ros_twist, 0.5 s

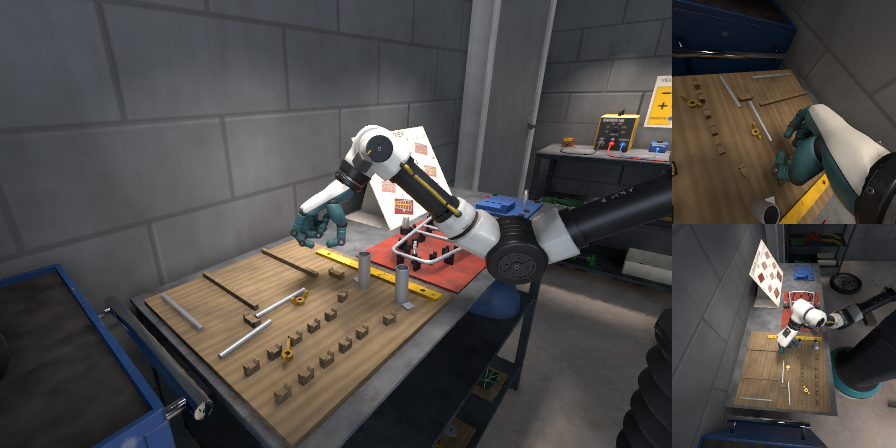R 631 -331 106, -2 17 -99, 100 -4 -2, 11, tips 17 28 106, 17 66 108, 6 43 75, -10 40 66, -21 39 60. Base. Camera 563 280 393, 6 -93 -36, -100 -5 -2

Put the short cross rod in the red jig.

twist: {linear: {x: 0.091, y: 0.056, z: -0.024}, angular: {x: -0.16, y: 0.03, z: -0.68}}
gripper: {position: 0.008}
thumb: {thumb_x: 0.001, thumb_y: 0.003, thumb_z: -0.003}
index: {index_x: 0.002, index_y: -0.006, index_z: -0.002}
middle: {middle_x: 0.000, middle_y: 0.000, middle_z: -0.005}
ring: {ring_x: 0.002, ring_y: 0.000, ring_z: -0.003}
little: {little_x: 0.000, little_y: 0.001, little_z: -0.002}
cmd_vel: {linear: {x: 0.000, y: 0.000}, angular: {z: 0.000}}
